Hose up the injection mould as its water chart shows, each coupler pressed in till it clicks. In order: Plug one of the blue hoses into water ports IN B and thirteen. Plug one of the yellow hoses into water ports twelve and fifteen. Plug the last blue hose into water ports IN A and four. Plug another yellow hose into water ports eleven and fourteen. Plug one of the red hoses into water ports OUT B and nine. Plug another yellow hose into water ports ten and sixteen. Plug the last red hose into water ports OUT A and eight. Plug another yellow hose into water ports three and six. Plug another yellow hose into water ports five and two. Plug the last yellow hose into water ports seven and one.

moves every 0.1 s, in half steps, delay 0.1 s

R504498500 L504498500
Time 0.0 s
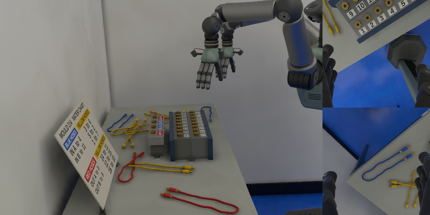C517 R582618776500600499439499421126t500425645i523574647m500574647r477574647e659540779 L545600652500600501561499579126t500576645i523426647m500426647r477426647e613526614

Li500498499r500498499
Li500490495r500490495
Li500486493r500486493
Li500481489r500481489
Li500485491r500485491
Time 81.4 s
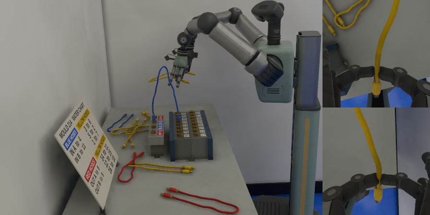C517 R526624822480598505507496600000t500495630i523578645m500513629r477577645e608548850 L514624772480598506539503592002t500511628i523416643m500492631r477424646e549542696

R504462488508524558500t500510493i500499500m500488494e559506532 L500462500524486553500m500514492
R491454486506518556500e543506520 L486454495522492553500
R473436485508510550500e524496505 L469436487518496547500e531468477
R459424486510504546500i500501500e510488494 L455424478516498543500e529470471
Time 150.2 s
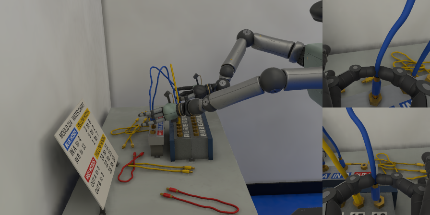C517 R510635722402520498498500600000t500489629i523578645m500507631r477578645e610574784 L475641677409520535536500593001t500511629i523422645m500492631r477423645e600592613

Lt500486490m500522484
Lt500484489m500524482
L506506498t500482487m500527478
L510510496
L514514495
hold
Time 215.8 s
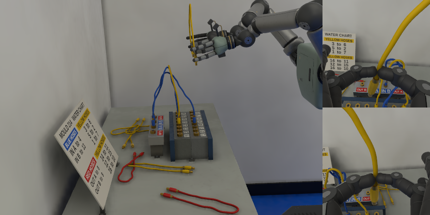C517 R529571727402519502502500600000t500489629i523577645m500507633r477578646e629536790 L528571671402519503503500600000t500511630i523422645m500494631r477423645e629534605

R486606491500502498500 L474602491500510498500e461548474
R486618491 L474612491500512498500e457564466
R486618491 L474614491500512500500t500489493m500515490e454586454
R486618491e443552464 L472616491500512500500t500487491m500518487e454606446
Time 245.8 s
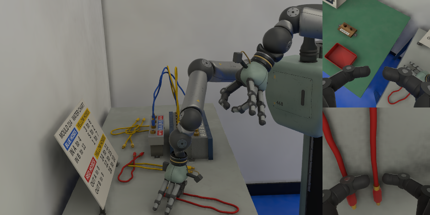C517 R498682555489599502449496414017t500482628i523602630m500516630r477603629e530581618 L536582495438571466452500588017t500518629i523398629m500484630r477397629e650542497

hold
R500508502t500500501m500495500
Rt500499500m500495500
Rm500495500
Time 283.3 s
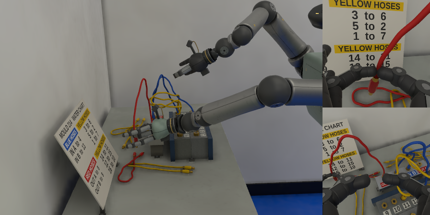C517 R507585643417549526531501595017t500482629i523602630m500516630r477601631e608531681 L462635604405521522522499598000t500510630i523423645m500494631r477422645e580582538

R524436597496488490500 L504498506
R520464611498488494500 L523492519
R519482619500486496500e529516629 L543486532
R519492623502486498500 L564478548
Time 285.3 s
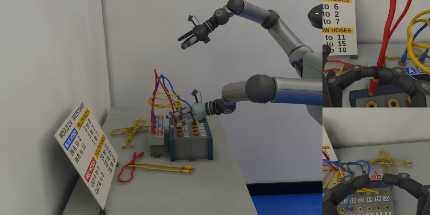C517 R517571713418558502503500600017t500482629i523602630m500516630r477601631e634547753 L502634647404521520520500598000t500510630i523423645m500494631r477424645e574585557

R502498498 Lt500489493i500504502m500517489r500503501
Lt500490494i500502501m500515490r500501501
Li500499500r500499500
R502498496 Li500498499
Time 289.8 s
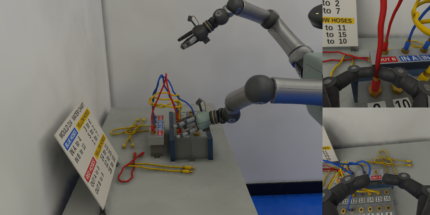C517 R517571713418558502504502600017t500482629i523602630m500516630r477601631e633547752 L507644645404521520520500598006t500513628i523406636m500489630r477403634e574586558

R504506490464526497500 L541472472500508500500t500503501i500495496m500496501
R502508488456532498500 L537454465500512498500t500503500i500497498m500497500r500499499e520456441
R504510488450536496500 L534440457498516496500t500503500i500497497r500498498e531438427
R504512488448538496500 L534436451498518494500i500496497m500499500e541428422
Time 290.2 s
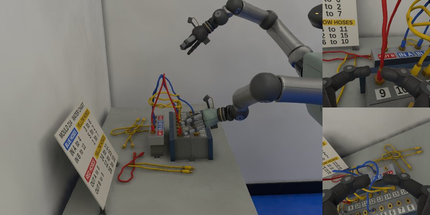C517 R517573711420560502524529592017t500482629i523602630m500516630r477601631e631548752 L515638639406523526526500596015t500517628i523401632m500484630r477399631e576582550

R502512488448538496500 L530430447500516492500e551430418
R502512490448538496500 L522430443500512490500r500497497e557448416
R502512490450540496500 L507426434499506486500e561458418
R502512488450540496500 L495424424499500480500e565460425
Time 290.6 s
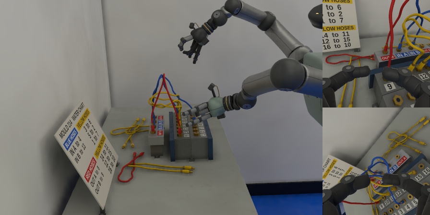C517 R517576709423564500549559564017t500482629i523602630m500516630r477601631e628549751 L521623628411529535536499593017t500518628i523398629m500484631r477399631e587568532

R502512488450542496500 L485422419499494476500e564460439
R504512490450542494500 L477424415499490472500e556462458
R502510490452542494500 L473424415497486470500
R502512490452542494500 L471422413497484472500
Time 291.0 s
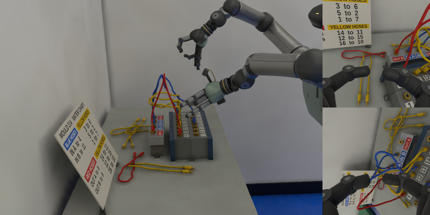C517 R517579707426567499566573520017t500482629i523602630m500516630r477601631e626550751 L517607610416545531531493595017t500518629i523398629m500484631r477399631e601560518

R502512490458538496500e492498492 L471424415497484472500
R502510492464534495500e502488490 L471424417497484472500
R504504494472526497500e500488490 L475428423495484476500
R504502496478520499500 L479436431495484478500
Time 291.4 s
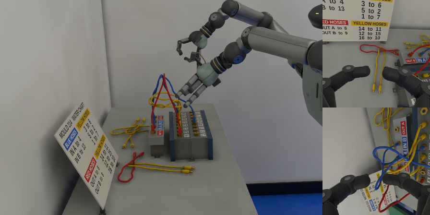C517 R517581705429570498569569479017t500482629i523602630m500516630r477601631e624549749 L510591591424562520518489598017t500518629i523398629m500484631r477399631e609553516

R502502498488510498500 L484452449497488484500
L487466463498490488500
L493484480
hold
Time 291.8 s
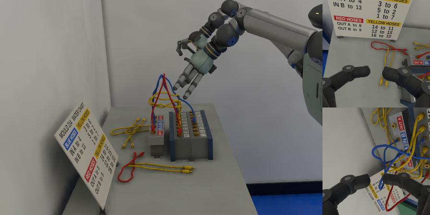C517 R517582704430571497568566469017t500482629i523602630m500516630r477601631e624549749 L507582581430570513508489599017t500518629i523398629m500484631r477399631e610547520

hold
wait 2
L502498500
R502500502
L502498502
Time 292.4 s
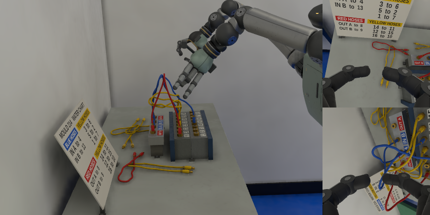C517 R517582704429571497568567470017t500482629i523602630m500516630r477601631e624549749 L507582580430570513508490599017t500518629i523398629m500484631r477399631e610547520

hold
R504498500
hold
L502500498
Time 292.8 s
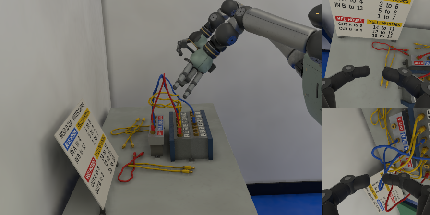C517 R517582705430571497568567470017t500482629i523602630m500516630r477601631e624549749 L507582581430570513508490599017t500518629i523398629m500484631r477399631e610547521

B503496502
B507488505
B513480509
B519473513
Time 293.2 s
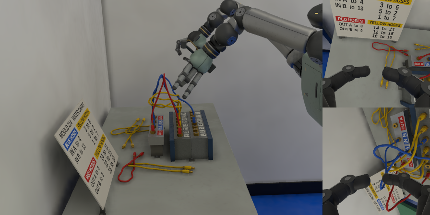C517 R515581705429571497568567471017t500482629i523602630m500516630r477601631e622549751 L506582581430570512507489599017t500518629i523398629m500484631r477399631e609547522

B524465517
B527459520
B531454522
B534450524
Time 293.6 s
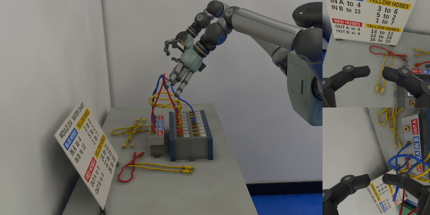C517 R500582713430571493570566474017t500482629i523602630m500516630r477601631e607549763 L498582589429570508502490599017t500518629i523398629m500484631r477399631e605547534

B537446527
B539444528
B539444528
L502498500 B539444528
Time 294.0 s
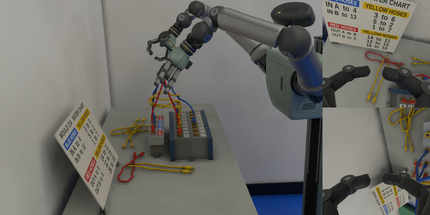C517 R478582723431571487572567480017t500482629i523602630m500516630r477601631e581549780 L486582598429570503494490599017t500518629i523398629m500484631r477399631e598547552

B538446527
B536448525
B532452523
B529457521
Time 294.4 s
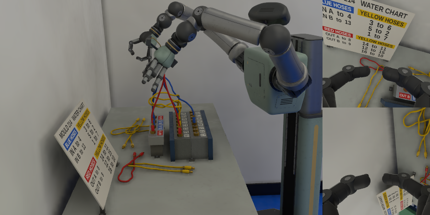C517 R456582730432571481573567486017t500482629i523602630m500516630r477601631e554549796 L473582607429570497486490598017t500518629i523398629m500484631r477399631e588547569

B526462519
B521469516
B515477511
B511484507
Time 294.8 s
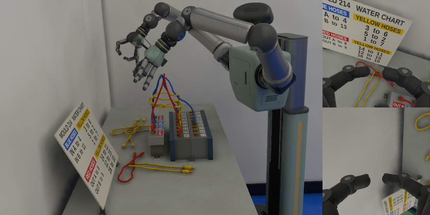C517 R441582734433571478574566489017t500482629i523602630m500516630r477601631e534549805 L465582612429570493480490598017t500518629i523398629m500484631r477399631e581547581

B506492504
hold
hold
hold
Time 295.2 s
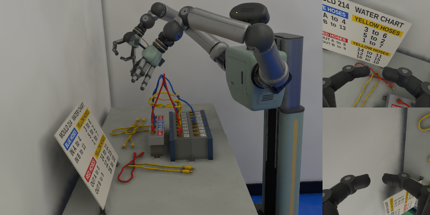C517 R438582735433571477574567490017t500482629i523602630m500516630r477601631e528549808 L463582613429570492479490597017t500518629i523398629m500484631r477399631e579547584

hold
hold
hold
hold
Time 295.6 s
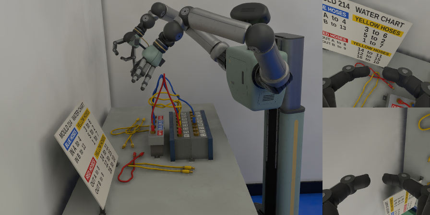C517 R438582735433571477574567490017t500482629i523602630m500516630r477601631e528549807 L463582613429570492479490597017t500518629i523398629m500484631r477399631e579547584

hold
R504516490502500490500
R503538482503500476500e480484459
R503558472507498464500e475474437
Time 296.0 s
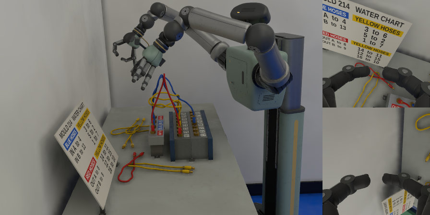C517 R438585733437575478578562491017t500482629i523602630m500516630r477601631e527549806 L464582613429570492479490597017t500518629i523398629m500484631r477399631e579547584

R505568466508498458500e467480421
R507580464508498456500e462486411
R507588466506498458500e456500412
R505594474506498462500e451520422
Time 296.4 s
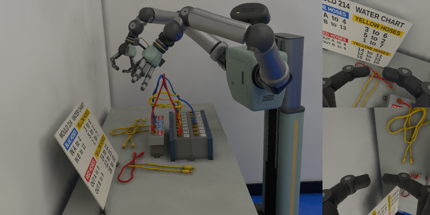C517 R440601726464591482593536495017t500482629i523602630m500516630r477601631e521545790 L463582612429570492479490597017t500518629i523398629m500484631r477399631e579547584

R505602480507498466500e449536432
R503610484505498472500e452546444
R504614488503500476500e456552456
R504618492503500480500
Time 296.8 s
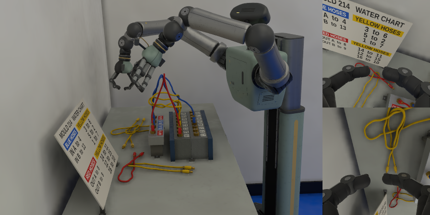C517 R440624721487598486599513498017t500482629i523602630m500516630r477601631e512551776 L463582612429570492479490597017t500518629i523398629m500484631r477399631e579547584

R504620494503500482500
R504610496501498486500
R504598498502498488500
R504576498502500490500
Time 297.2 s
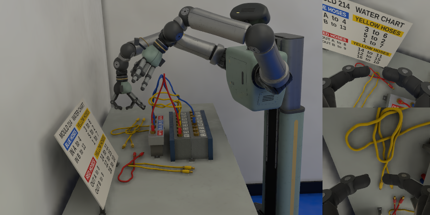C517 R441649720500599489600499498017t500482629i523602630m500516630r477601631e504564770 L463582612429570492479490597017t500518629i523398629m500484631r477399631e579547584

R504552498500500494500
R504524500500500498500
R502506502
R502498500
